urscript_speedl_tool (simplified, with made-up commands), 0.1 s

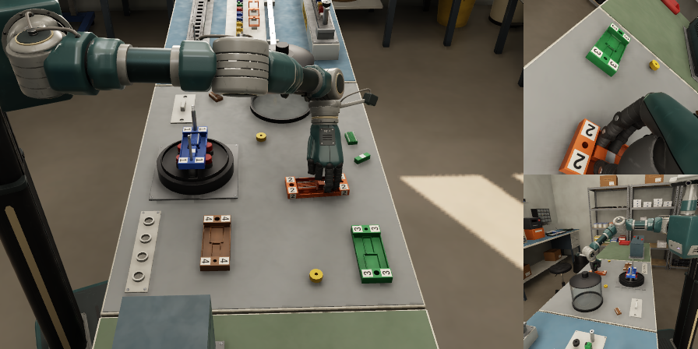R 151 813 931, 0 100 -1, 1 -1 -100, 11, tips 16 30 125, 25 55 126, 6 57 125, -10 43 56, -22 42 51. Base. Camera 832, 0 65 76, 100 0 0

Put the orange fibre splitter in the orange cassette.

speedl(in_tool([0.000, 0.000, 0.000, 0.00, 0.00, 0.00]), a=5)
rq_move(220)
set_thumb([-0.002, -0.014, 0.003])
set_index([0.004, 0.013, 0.001])
set_middle([0.008, 0.014, 0.001])
set_ring([0.000, 0.000, 0.000])
set_little([0.000, 0.000, 0.000])
set_base([0.000, 0.000, 0.00])
